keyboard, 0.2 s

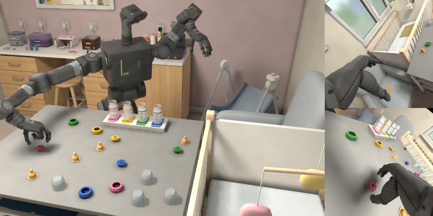R -609 789 1154, 0 100 0, 95 1 32, 66, tips 15 6 124, 23 87 125, 6 87 125, -10 40 66, -21 39 60. L 190 502 1554, 11 98 -14, -61 17 77, 96, tips 15 12 123, 21 -106 124, 4 -106 125, -13 -107 122, -28 -104 102. Base. Camera 848, -1 47 88, 100 2 0

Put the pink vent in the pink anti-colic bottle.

R> f8 w1 l1 x11 thumb 0 6 0 index 0 -7 0 middle 0 -5 0
